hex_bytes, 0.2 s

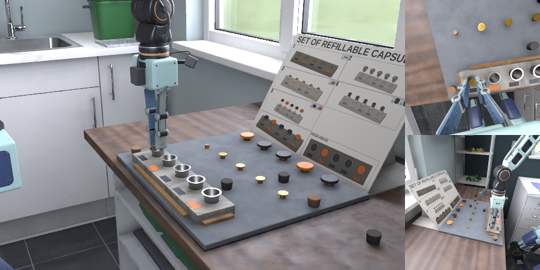R -102 351 958, 0 100 0, 56 0 -83, 18. Camera 424, 0 34 94, 100 0 0

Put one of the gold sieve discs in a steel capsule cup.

7FF7FB80F800800800E52
